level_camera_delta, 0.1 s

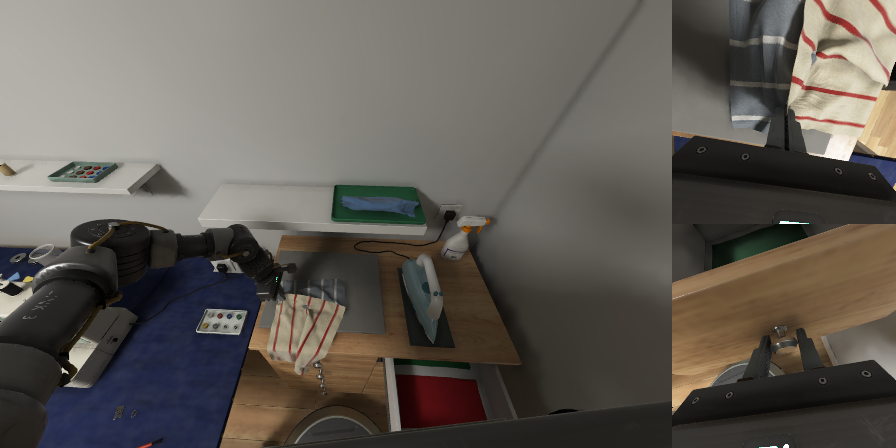R 334 886 -54, 15 63 76, 99 -3 -17, 35. L -186 726 369, 22 98 -2, -6 0 -100, 2. Base. Head -5 45. Camera 1635, 0 71 70, 100 0 0

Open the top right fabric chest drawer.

R499500487498502500490 L500499498500500500501 B500500500
